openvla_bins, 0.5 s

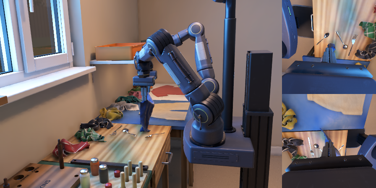R 43 -22 1707, 3 97 22, 98 2 -20, 2. L 19 23 1512, 4 97 24, -97 -2 24, 1. Base. Camera 1353, -4 -97 -23

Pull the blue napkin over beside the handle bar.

121 100 89 130 134 129 0 109 103 85 128 130 128 11 128 128 128
